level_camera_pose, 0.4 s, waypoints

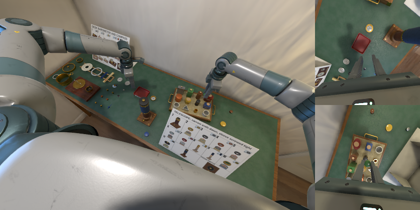R 313 632 437, -1 100 -1, -19 -1 -98, 24. L -169 635 525, 0 100 0, 18 0 -98, 35. Base. Camera 812, 0 87 49, 100 0 0
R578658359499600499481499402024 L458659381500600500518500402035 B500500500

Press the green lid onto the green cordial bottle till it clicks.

R564662381500600501481501402000
